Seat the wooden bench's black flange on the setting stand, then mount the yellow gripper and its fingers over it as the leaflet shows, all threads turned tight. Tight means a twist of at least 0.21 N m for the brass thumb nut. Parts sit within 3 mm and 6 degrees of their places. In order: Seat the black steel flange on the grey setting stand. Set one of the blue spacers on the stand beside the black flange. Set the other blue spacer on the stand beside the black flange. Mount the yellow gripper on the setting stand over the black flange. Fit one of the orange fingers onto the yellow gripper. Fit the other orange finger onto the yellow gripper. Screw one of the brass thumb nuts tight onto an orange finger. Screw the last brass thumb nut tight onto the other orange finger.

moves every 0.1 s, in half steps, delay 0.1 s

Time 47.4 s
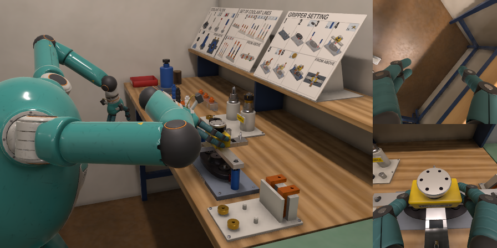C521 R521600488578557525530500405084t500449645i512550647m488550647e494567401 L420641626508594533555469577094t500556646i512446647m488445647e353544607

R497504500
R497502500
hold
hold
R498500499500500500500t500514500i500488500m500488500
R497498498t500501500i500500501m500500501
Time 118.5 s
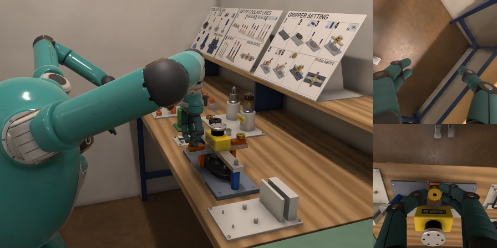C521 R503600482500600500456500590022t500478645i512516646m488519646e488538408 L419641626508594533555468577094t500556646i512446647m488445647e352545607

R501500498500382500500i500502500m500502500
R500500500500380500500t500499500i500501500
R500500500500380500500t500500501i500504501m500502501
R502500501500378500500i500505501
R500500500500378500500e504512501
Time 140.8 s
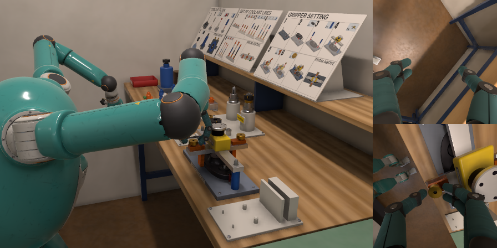C521 R503600482499600500600501507030t500476646i512523646m488523646e494555409 L419641626508594533555468577094t500556646i512446647m488445647e353544607

R500500500500378500500
R500506500500380500500e502508501
R501510498498388499500m500501501
R501508498500430500500
R498504499499474502500
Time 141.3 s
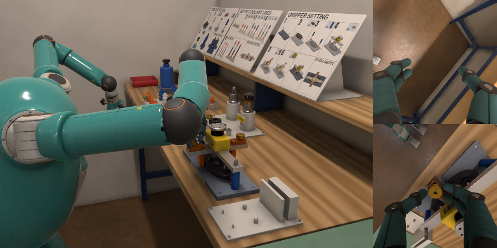C521 R503601482500600500543500590031t500476646i512524647m488523646e495558409 L419641626508594533555468577094t500556646i512446647m488445647e353544607

hold
hold
R500500500500502500500t500504500i500496500m500495500
R500500500500506500500t500505500i500495500m500494500
R500500500500512500500t500505500m500494500
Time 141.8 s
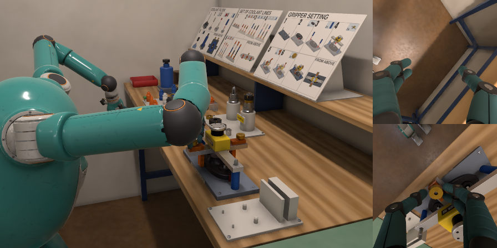C521 R503601482499600500539500592027t500477646i512522647m488522647e495559409 L419641626508594533555468577094t500556646i512446647m488445647e353544607

R500500500500518500500t500505500i500495500m500494500
R500500500500532500500t500501500i500499500m500499500
R500500500500552500500t500510496i500493497m500492497
R499500502500582500500t500519492i500486495m500486494
R499500502501606498500t500525487i500481492m500481491
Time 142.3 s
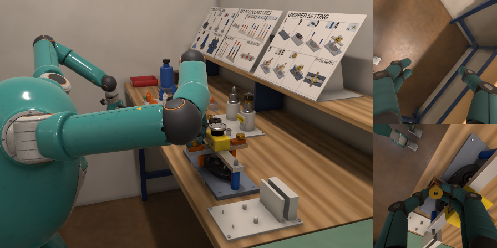C521 R503601482499600500567501574019t500481645i512519646m488517647e495558409 L419641626508594533555468577094t500556646i512446647m488445647e353544607

R499500502501618498500t500524488m500482492
R500500503500620500500t500524488i500481493m500481492e497484498
R502498501500620500500
R502498501500620500500
R502500501500620500500
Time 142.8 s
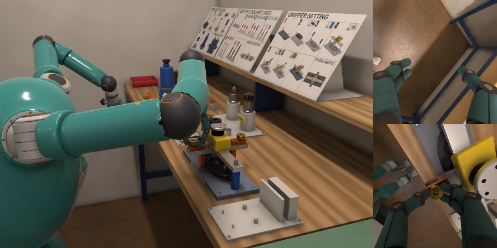C521 R503601483500600500597500474017t500483645i512518646m488516646e494555409 L419641626508594533555468577094t500556646i512446647m488445647e352545607

R502500501500620500500e495482496
R503500500500620500500
R503500500500622500500
R503500500500622500500
R502500497500620500500
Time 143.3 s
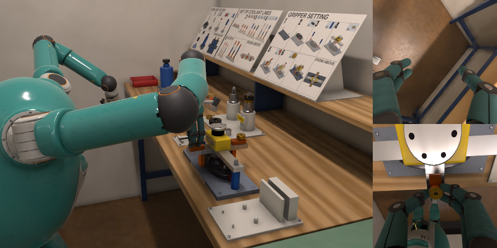C521 R503601483499600500518500402017t500483645i512518646m488516646e493551409 L419641626508594533555468577094t500556646i512446647m488445647e352545607

R502500497500620500500
R501500498500620500500e494480495
R501498498500620500500
R500498497500620500500
R500498497500620500500
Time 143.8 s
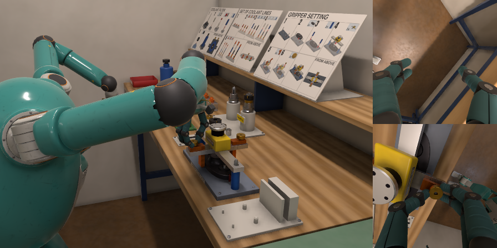C521 R504601483499600500420500441017t500483645i512518646m488516646e492547408 L419641626508594533555468577094t500556646i512446647m488445647e352545607

R501500496500622500500m500483493
R499506494500622503500m500487495
R499504494500620503500e493482500
R498500496500614503500t500525488m500484494
R498498499500606503500
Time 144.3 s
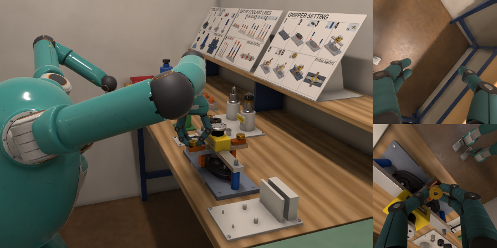C521 R504601482500600500411500545017t500482645i512517646m488516646e491544408 L420641626508594533555468577094t500556646i512446647m488445647e352545607

R497500500502596501500
R500500503500586500500i500486494m500479491
R502500504500574500500
R505500504500562500500i500492496m500475489
R506500505500538500500
